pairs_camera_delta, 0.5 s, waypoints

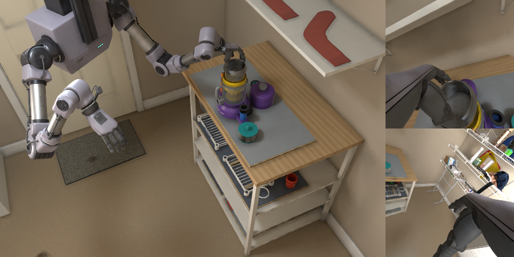R -302 36 1450, 5 66 75, 80 42 -42, 96, tips 15 -12 123, 26 105 124, 5 106 125, -16 106 122, -40 102 103. L 196 -297 1786, 23 75 62, -72 56 -40, 87, tips 15 3 125, 25 -98 125, 5 -98 125, -12 -43 56, -28 -40 51. Base. Camera 1464, -4 -66 -75

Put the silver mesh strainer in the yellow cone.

R: position x=+0 y=+0 z=+0 | L: position x=+1 y=+23 z=+26 rotation rx=-0.1 ry=+0.0 rz=+0.1 grip=-15 thumb thumb_x=+1 thumb_y=-23 thumb_z=+1 index index_x=-1 index_y=+13 index_z=+2 middle middle_x=+0 middle_y=+11 middle_z=+0 ring ring_x=+0 ring_y=+0 ring_z=+0 little little_x=+0 little_y=+1 little_z=+1 | base forward=+0 left=+0 turn_left=+0.0
